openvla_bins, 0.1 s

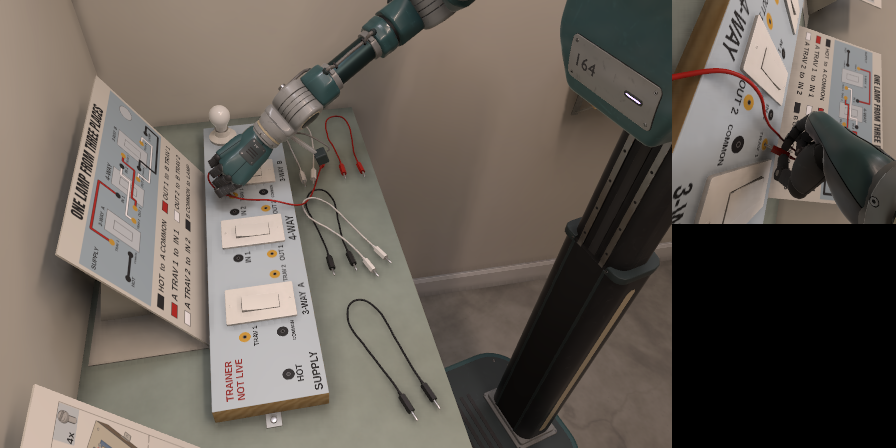R -225 -79 1077, -65 29 71, -38 68 -62, 0, tips 17 35 106, 18 55 109, 6 45 63, -10 43 56, -22 42 51. Base. Camera 787, 1 -69 -72

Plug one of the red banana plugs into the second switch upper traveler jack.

130 128 126 132 120 135 0 128 129 128 129 127 127 128 128 128 128 128 128 128 128 128 128 128 128
